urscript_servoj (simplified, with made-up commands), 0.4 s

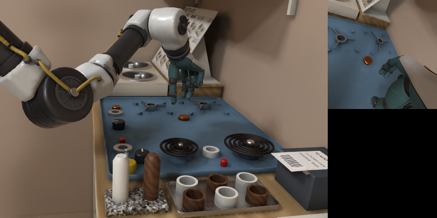R joints 26 29 92 25 -81 5, 551 -409 111, 0 -1 -100, 100 -9 0, 52, tips 15 14 124, 24 80 125, 7 80 126, -10 40 66, -21 39 60. Torso joints 423. Base. Camera -265 -761 369, 85 42 -32, 46 -89 6
servoj([0.4494, 0.4990, 1.6130, 0.4323, -1.4054, 0.0925])
rq_move(118)
set_thumb([0.015, 0.014, 0.124])
set_index([0.024, 0.080, 0.125])
set_middle([0.007, 0.080, 0.126])
set_ring([-0.010, 0.040, 0.066])
set_little([-0.021, 0.039, 0.060])
set_torso([0.423])
set_base([0.000, 0.000, 0.0000])

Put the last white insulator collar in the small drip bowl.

servoj([0.3155, 0.7630, 1.5951, 0.8119, -1.2525, -0.0824])
set_thumb([0.015, 0.013, 0.124])
set_index([0.023, 0.081, 0.125])
set_base([0.000, 0.000, 0.0001])
